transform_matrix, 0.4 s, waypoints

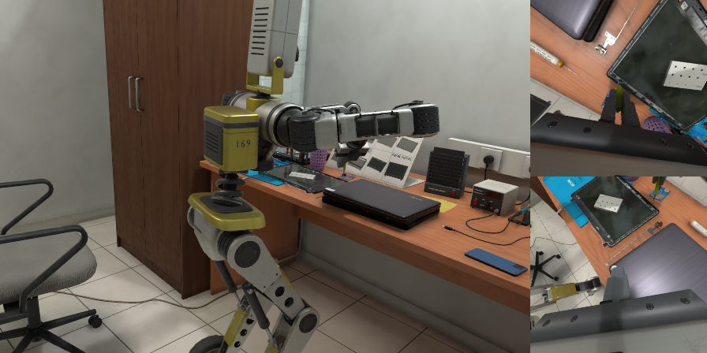R 383 26 910, 12 62 -77, 98 -21 -1, 0. L 584 238 858, -1 3 -100, -61 79 3, 10. Base. Camera -632 -1185 1320, 48 83 -29, 87 -49 4
right matrix: 0.171 0.977 0.125 0.383 0.753 -0.211 0.623 0.026 0.635 -0.012 -0.772 0.910; gripper: 0.000
left matrix: -0.793 -0.609 -0.008 0.584 -0.609 0.793 0.029 0.238 -0.011 0.028 -1.000 0.858; gripper: 0.010
base: 0.000 0.000 0.000

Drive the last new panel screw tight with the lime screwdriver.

right matrix: 0.171 0.977 0.124 0.384 0.753 -0.211 0.623 0.026 0.635 -0.013 -0.772 0.910
left matrix: -0.974 0.228 -0.015 0.584 0.228 0.973 0.027 0.239 0.020 0.023 -1.000 0.855; gripper: 0.000
